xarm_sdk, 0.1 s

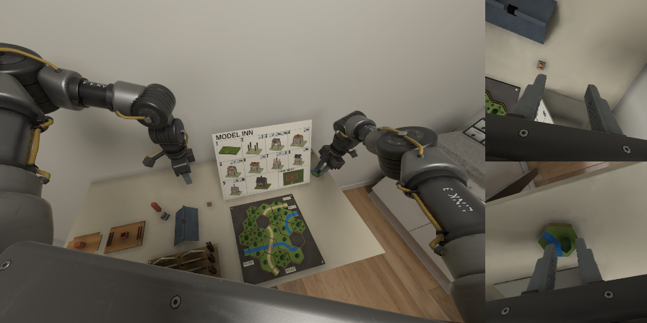R 658 -291 36, -6 16 -98, -94 -35 0, 25. L 441 270 177, 0 0 -100, 87 50 0, 51. Base. Head 9 50. Camera 126 12 673, 63 10 -77, 16 -99 0
right.set_servo_cartesian([657.6, -290.6, 35.5, 179.9, 10.1, -69.7])
right.set_gripper_position(193)
left.set_servo_cartesian([440.6, 270.1, 176.6, -180.0, 0.0, 120.0])
left.set_gripper_position(390)
base.move(0.0, 0.0, 0.0)
head.move(8.9, 50.1)

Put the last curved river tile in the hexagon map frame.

right.set_servo_cartesian([657.7, -290.6, 26.3, 180.1, 10.0, -69.7])
right.set_gripper_position(3)
left.set_servo_cartesian([440.4, 270.3, 176.5, -180.0, 0.0, 120.0])
base.move(0.2, 0.0, 0.0)
head.move(8.8, 50.1)
